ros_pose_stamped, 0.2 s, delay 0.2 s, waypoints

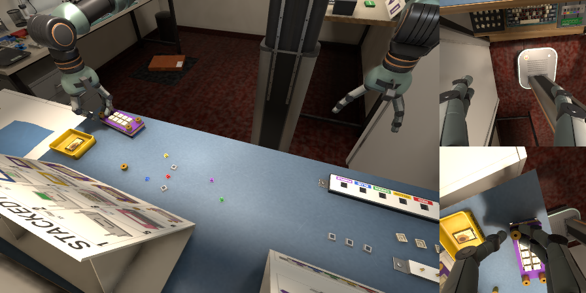R 404 -478 49, 0 1 -100, -95 31 0, 19, tips 0 -19 145, 12 18 147, -12 18 147. L 173 263 62, -1 -1 -100, -13 -99 1, 126, tips 0 75 145, 12 -74 147, -12 -74 147. Base. Camera 749 74 471, -61 -27 -75, -37 93 -3
right_pose: {position: {x: 0.4039, y: -0.4783, z: 0.0491}, orientation: {x: -0.588, y: 0.809, z: 0.003, w: 0.003}}
right_gripper: {position: 0.0192}
right_thumb: {thumb_x: 0.0000, thumb_y: -0.0186, thumb_z: 0.1454}
right_index: {index_x: 0.0115, index_y: 0.0178, index_z: 0.1469}
right_middle: {middle_x: -0.0115, middle_y: 0.0176, middle_z: 0.1469}
left_pose: {position: {x: 0.1730, y: 0.2626, z: 0.0623}, orientation: {x: 0.998, y: -0.066, z: -0.004, w: 0.003}}
left_gripper: {position: 0.1261}
left_thumb: {thumb_x: 0.0000, thumb_y: 0.0751, thumb_z: 0.1454}
left_index: {index_x: 0.0115, index_y: -0.0741, index_z: 0.1465}
left_middle: {middle_x: -0.0115, middle_y: -0.0741, middle_z: 0.1465}
base: {forward: 0.0000, left: 0.0000, turn_left: 0.000}

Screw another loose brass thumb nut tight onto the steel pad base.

right_pose: {position: {x: 0.4033, y: -0.4784, z: 0.0489}, orientation: {x: -0.582, y: 0.813, z: 0.002, w: 0.002}}
right_gripper: {position: 0.0085}
right_thumb: {thumb_x: 0.0000, thumb_y: -0.0136, thumb_z: 0.1454}
right_index: {index_x: 0.0115, index_y: 0.0118, index_z: 0.1469}
right_middle: {middle_x: -0.0115, middle_y: 0.0116, middle_z: 0.1469}
left_pose: {position: {x: 0.1729, y: 0.2631, z: 0.0621}, orientation: {x: 0.998, y: -0.066, z: -0.003, w: 0.003}}
base: {forward: -0.0001, left: 0.0007, turn_left: 0.000}
